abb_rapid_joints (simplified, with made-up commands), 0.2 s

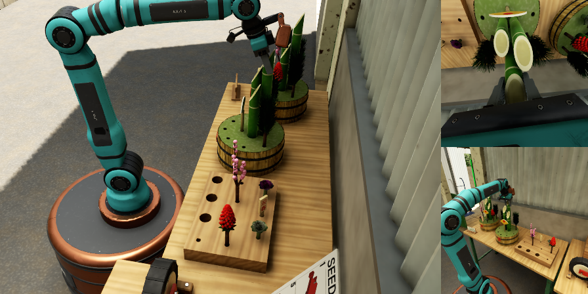R joints -3 -12 98 -1 72 1, 609 30 385, 38 1 -93, -4 100 0, 35. Camera 525 -1152 971, -5 79 -62, 100 6 0
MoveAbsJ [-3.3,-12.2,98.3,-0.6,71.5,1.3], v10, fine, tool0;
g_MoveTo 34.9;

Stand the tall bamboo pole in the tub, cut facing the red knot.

MoveAbsJ [-3.3,-12.2,98.3,-0.5,71.6,1.3], v10, fine, tool0;
g_MoveTo 51.9;
